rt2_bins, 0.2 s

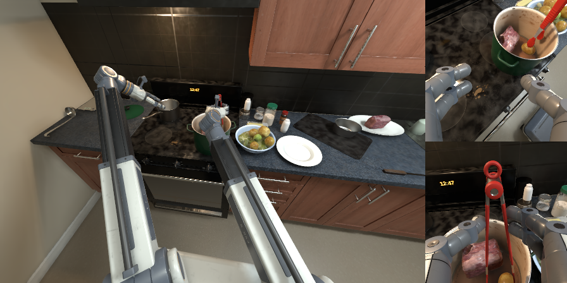R 755 83 316, 96 -4 -27, -4 -100 -1, 23, tips 0 -20 146, 12 19 147, -12 22 147. L 712 388 333, 47 -54 -70, -71 -70 8, 60, tips 0 39 145, 12 -38 147, -12 -38 147. Camera 44 13 740, 72 10 -69, 14 -99 0

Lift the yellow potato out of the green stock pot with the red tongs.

0 128 127 129 128 128 128 238 128 128 128 128 128 128 128 128 128 128 128 128 128 128 128 134 128 128 128 128 128 128 128 128 128
